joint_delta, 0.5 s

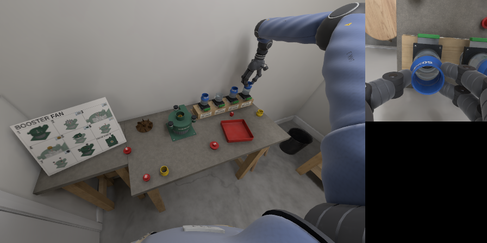R joints 107 37 -137 47 -71 34 -2, 952 -650 995, 0 0 -100, -20 98 0, 36, tips 0 -30 176, 15 29 177, -15 29 177. Torso joints 719. Base. Camera 137 -21 1535, 68 -11 -73, -16 -99 0

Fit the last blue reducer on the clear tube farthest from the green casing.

R491501504498507496502486t500518494i500485496m500486496 B500500500
